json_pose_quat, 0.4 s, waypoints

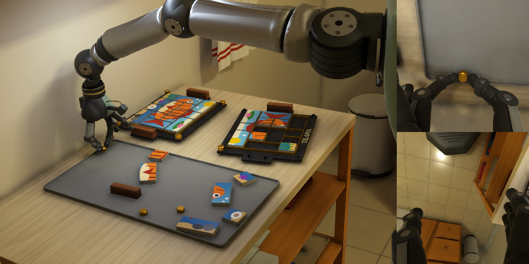R 405 73 1056, 0 0 -100, 0 100 0, 126, tips 0 -75 145, 23 74 147, 0 74 147, -23 74 147. L 280 862 879, 1 -2 -100, -95 30 -1, 13, tips 0 16 144, 23 -99 132, 0 -14 146, -23 -87 140. Base. Camera -1057 202 1632, 86 25 -45, 25 -97 -6
{"right": {"position": [0.405, 0.073, 1.056], "rotation": [0.001, 0.000, -1.000, 0.002], "gripper": 0.126, "thumb": [0.000, -0.075, 0.145], "index": [0.023, 0.074, 0.147], "middle": [0.000, 0.074, 0.147], "ring": [-0.023, 0.074, 0.147]}, "left": {"position": [0.280, 0.862, 0.879], "rotation": [0.002, 0.592, -0.806, 0.010], "gripper": 0.013, "thumb": [0.000, 0.016, 0.144], "index": [0.023, -0.099, 0.132], "middle": [0.000, -0.014, 0.146], "ring": [-0.023, -0.087, 0.140]}, "base": [0.000, 0.000, 0.000]}

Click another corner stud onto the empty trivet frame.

{"right": {"position": [0.404, 0.072, 1.057], "rotation": [0.000, 0.000, -1.000, 0.001]}, "left": {"position": [0.298, 0.841, 0.910], "rotation": [0.004, 0.588, -0.809, 0.007], "gripper": 0.007, "thumb": [0.000, 0.015, 0.145], "index": [0.023, -0.102, 0.129], "middle": [0.000, -0.012, 0.146], "ring": [-0.023, -0.102, 0.129]}}
